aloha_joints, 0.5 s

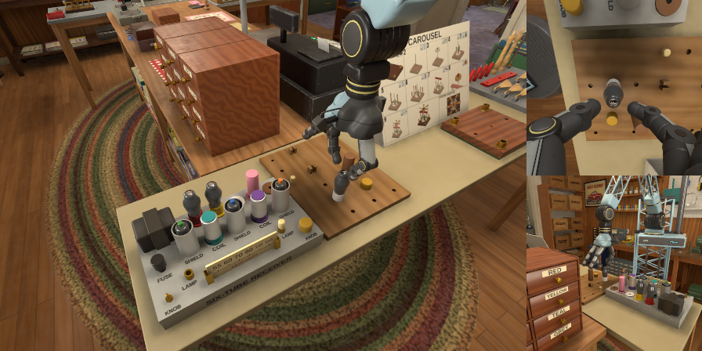R joints 24 29 -7 120 6 30 -5, 543 -271 129, 0 0 -100, 86 -50 1, 38, tips 0 -32 176, 30 124 157, 0 29 178, -30 124 157. Torso joints 506. Camera 398 239 560, 44 -59 -68, -82 -58 -3
[0.416, 0.511, -0.114, 2.100, 0.110, 0.531, -0.080, 0.25, 0.000, -0.032, 0.176, 0.030, 0.124, 0.157, 0.000, 0.029, 0.178, -0.030, 0.124, 0.157, 0.506]

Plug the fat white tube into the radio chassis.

[0.421, 0.555, -0.105, 2.103, 0.118, 0.484, -0.085, 0.15, 0.000, -0.022, 0.176, 0.030, 0.125, 0.157, 0.000, 0.021, 0.178, -0.030, 0.124, 0.157, 0.506]
